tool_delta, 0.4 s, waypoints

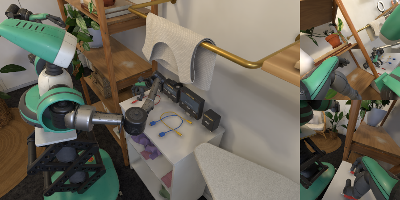R -101 782 933, -34 91 -23, -57 0 82, 16, tips 17 25 106, 17 69 107, 6 43 74, -10 40 66, -22 39 60. L -537 431 1100, 53 84 -9, -84 51 -20, 96, tips 15 12 123, 21 -106 124, 4 -106 125, -13 -107 122, -28 -104 102. Base. Camera 868, -1 65 76, 100 2 0

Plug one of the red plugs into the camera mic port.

R454557544500500500499t500500500i500500500m500500500r500500500l500500500 L500500500 B500500500
